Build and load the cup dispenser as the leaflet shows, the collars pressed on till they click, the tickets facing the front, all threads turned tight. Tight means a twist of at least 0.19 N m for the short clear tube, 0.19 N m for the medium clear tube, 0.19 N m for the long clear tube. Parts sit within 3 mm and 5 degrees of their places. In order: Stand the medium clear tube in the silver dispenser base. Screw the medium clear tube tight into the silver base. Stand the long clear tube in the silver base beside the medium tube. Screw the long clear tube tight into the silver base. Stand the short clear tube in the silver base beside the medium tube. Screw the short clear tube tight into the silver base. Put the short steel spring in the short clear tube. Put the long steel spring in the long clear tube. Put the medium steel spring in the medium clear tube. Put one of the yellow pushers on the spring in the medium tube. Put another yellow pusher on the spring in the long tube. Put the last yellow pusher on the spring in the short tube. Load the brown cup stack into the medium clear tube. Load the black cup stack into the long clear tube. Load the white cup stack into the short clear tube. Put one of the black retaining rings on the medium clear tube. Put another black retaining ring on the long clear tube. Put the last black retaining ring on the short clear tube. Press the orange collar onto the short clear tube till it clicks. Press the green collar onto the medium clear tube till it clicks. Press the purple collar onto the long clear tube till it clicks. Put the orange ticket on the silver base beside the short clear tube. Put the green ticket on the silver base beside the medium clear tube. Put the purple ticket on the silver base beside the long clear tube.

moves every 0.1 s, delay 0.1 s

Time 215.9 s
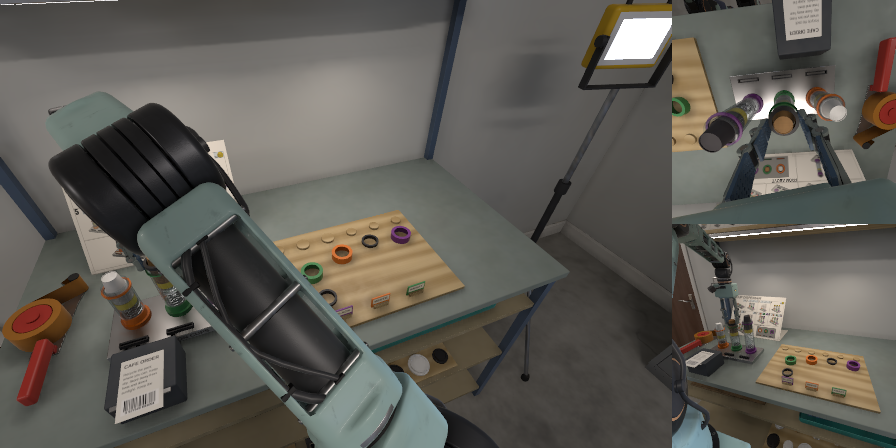C541 R400622365500600500414500449049e458535302

hold
hold
R500500500500500500515
hold
hold
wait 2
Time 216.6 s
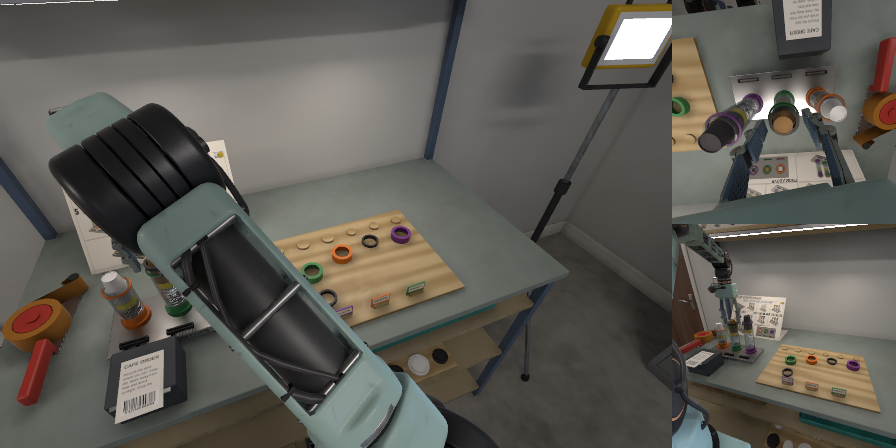C541 R400622365500600500414500449064e458535302

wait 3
R500489500
R500478503
R500476516
R501481530
R510490540
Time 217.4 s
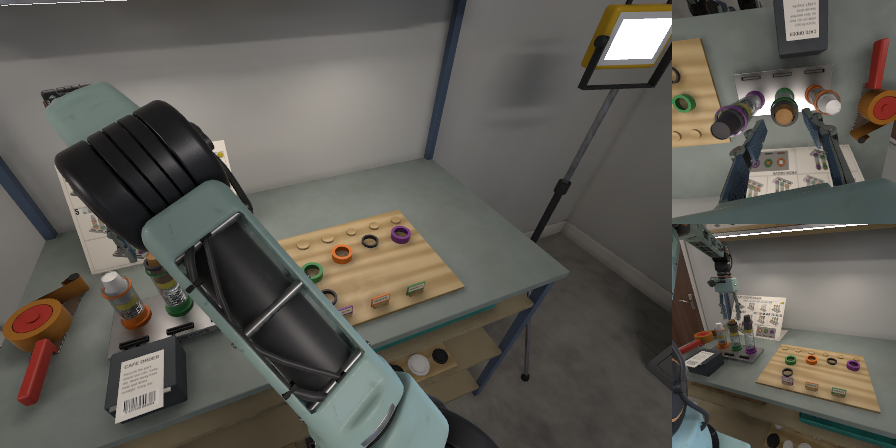C541 R399613370500600500414500449064e459538307

R522496542
R533502540
R537508535500500501500
R540512531
R542513528
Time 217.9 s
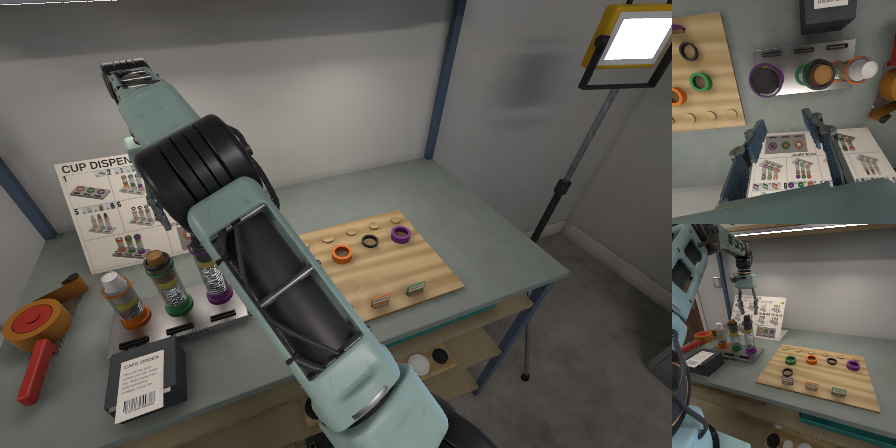C541 R414614391499600499414499449064e466542319

R543514525
R543515524e513498509
R544515523
R544515522
R546515520
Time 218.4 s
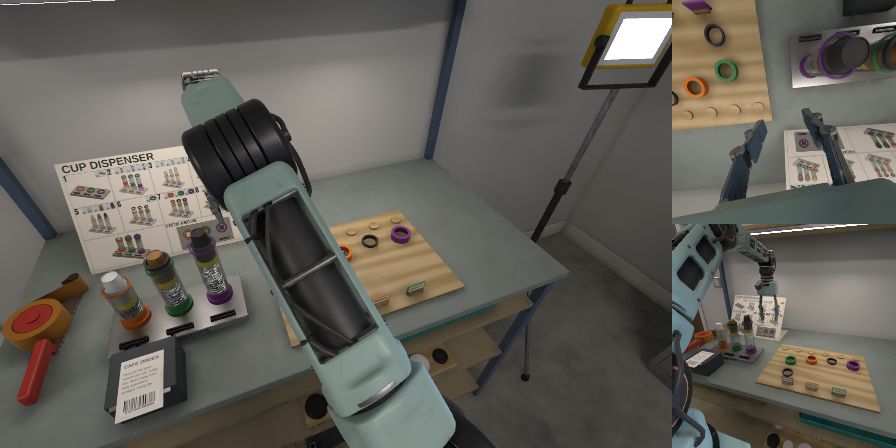C541 R438622404499600499414499449064e474541325

R546516518
R546516517
R547515516
R547515514
R548516513
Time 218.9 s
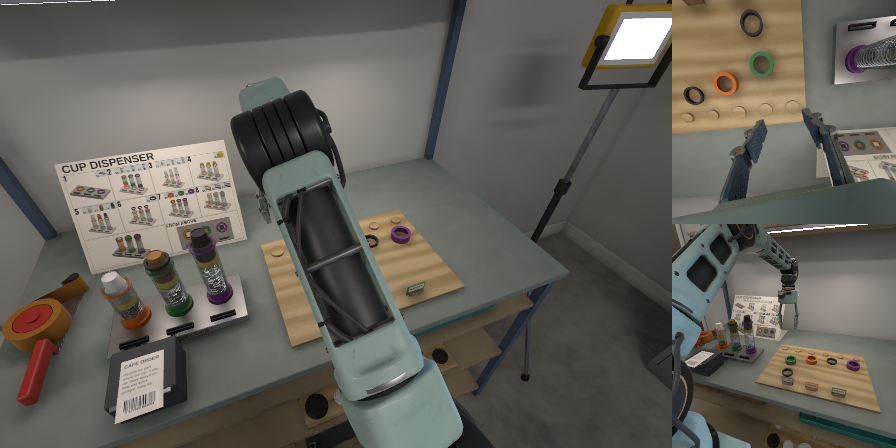C541 R464630414499600500414499449064e484541331

R548516512
R548515510
R549515508
R549516508e517506510
R548517508
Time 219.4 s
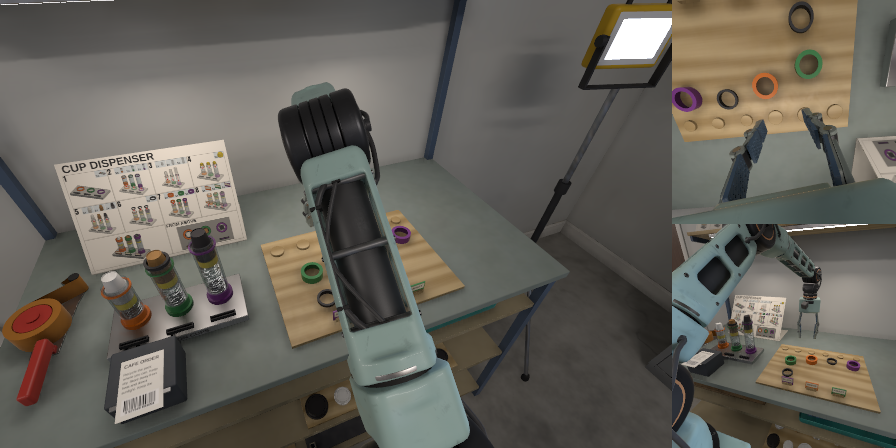C541 R490639421499600500414499449064e495543337

R546517508
R543517507
R537517506
R530516505
R524516504
